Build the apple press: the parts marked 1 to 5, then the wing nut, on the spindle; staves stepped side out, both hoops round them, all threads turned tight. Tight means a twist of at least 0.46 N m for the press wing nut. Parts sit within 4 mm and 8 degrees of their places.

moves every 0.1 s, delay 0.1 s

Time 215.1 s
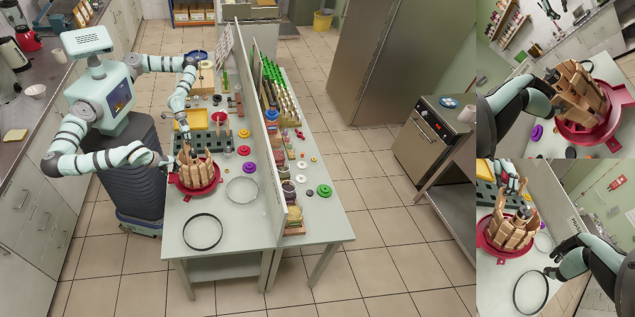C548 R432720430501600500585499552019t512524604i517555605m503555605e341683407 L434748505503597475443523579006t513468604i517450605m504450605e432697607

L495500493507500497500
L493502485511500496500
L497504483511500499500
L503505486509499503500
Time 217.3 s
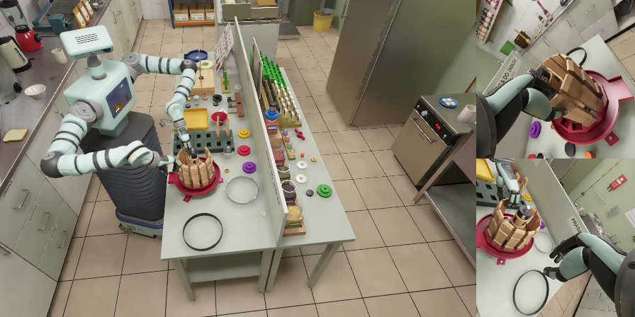C548 R432720430501600500585499552019t512524604i517555605m503555605e341683407 L435753497502600494443506582014t512474605i518447605m504447605e433692590

L500475505500499500500
L507475517500495500500t500504500i500497500m500497500
R499498502 L515480531501490500500
L520488541501486501500i500498500e499485530
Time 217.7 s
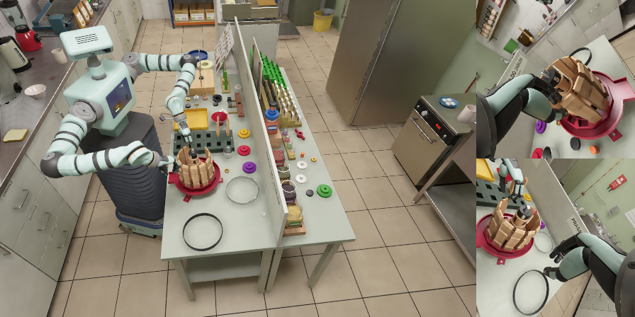C548 R432720430501600500585499552019t512524604i517555605m503555605e341683407 L438744504503600495437505578021t512477605i518444605m504444605e433685597

L522496545501483501500e498490532
L522500543501482500500e497495529
L520501540501482500500e496495525
L519501539501481501500
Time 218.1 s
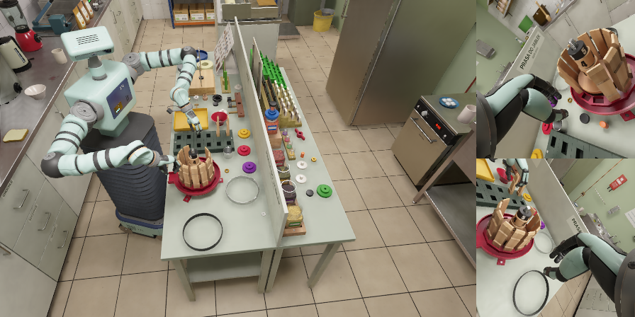C548 R432720430501600500585499552019t512524604i517555605m503555605e341683407 L447743523503600496419504559022t512478605i518443605m504444605e432682611

L518502538501481501500
L518504537502481500500
L519506537502482500500
L519506537501482501500
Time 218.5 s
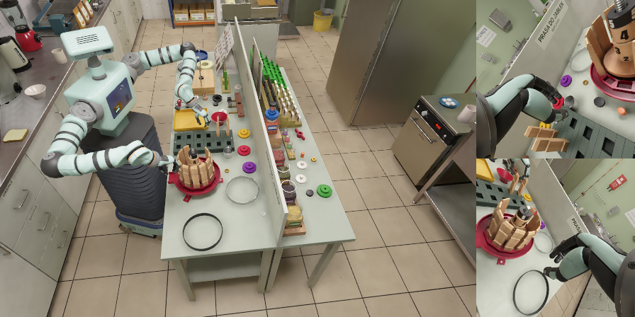C548 R432720430501600500585499552019t512524604i517555605m503555605e341683407 L454745537502600499407503536022t512478605i518443605m504444605e430681617

L519506538501481501500
L520506539501481501500
L521507541500482501500
L521509541500484500500
